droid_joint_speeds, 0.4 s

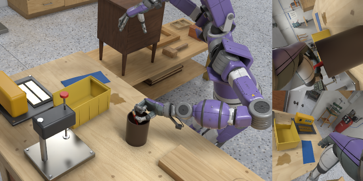R joints 139 19 -78 98 -100 100 -104, 484 17 1252, 0 0 -100, 100 0 0, 96, tips 15 -12 123, 21 106 124, 4 106 125, -13 107 122. L joints 126 112 -120 127 33 -4 -36, 454 411 1047, 87 38 -31, -40 91 0, 3, tips 18 -33 107, 19 -58 108, 6 -45 63, -11 -43 56. Torso joints 454. Camera 494 1468 1977, -3 -80 -60, -100 -3 9

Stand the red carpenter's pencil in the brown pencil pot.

[0.00, 0.00, 0.00, 0.00, 0.00, 0.00, 0.00, 0.00, 0.000, 0.000, 0.000, 0.000, 0.000, 0.000, 0.000, 0.000, 0.000, 0.000, 0.000, 0.000, -0.04, 0.00, 0.04, 0.01, 0.01, 0.00, 0.00, 0.92, 0.000, 0.019, 0.005, -0.001, -0.019, 0.006, 0.000, 0.000, 0.000, 0.000, 0.000, 0.000, 0.000]
